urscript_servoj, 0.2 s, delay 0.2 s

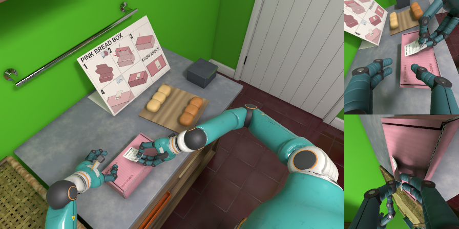R joints 79 51 -41 124 -142 72 66, 572 -24 106, 66 46 -60, -67 -1 -75, 0, tips 0 -8 145, 12 4 147, -12 7 146. L joints 90 59 -39 90 -80 63 -146, 630 76 149, 24 -72 -65, -94 0 -35, 39, tips 0 29 145, 12 -28 146, -12 -28 146. Torso joints 342. Base. Camera 224 245 916, 37 -48 -79, -79 -61 0
servoj([1.3758, 0.8853, -0.7165, 2.1632, -2.4785, 1.2512, 1.1559]) # right
rq_move(255) # right
set_thumb([0.000, -0.008, 0.145]) # right
set_index([0.012, 0.004, 0.147]) # right
set_middle([-0.012, 0.007, 0.146]) # right
servoj([1.5648, 1.0382, -0.6828, 1.5676, -1.3983, 1.1078, -2.5399]) # left
rq_move(176) # left
set_thumb([0.000, 0.029, 0.145]) # left
set_index([0.012, -0.028, 0.146]) # left
set_middle([-0.012, -0.028, 0.146]) # left
set_torso([0.342])
set_base([0.000, 0.000, 0.0000])

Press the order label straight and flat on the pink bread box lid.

servoj([1.3784, 0.8695, -0.7206, 2.1701, -2.5152, 1.2921, 1.1950]) # right
set_thumb([0.000, -0.004, 0.143]) # right
set_index([0.012, -0.001, 0.145]) # right
set_middle([-0.012, 0.004, 0.145]) # right
servoj([1.6411, 0.8633, -0.7703, 1.4526, -1.5142, 1.0530, -2.4850]) # left
rq_move(175) # left
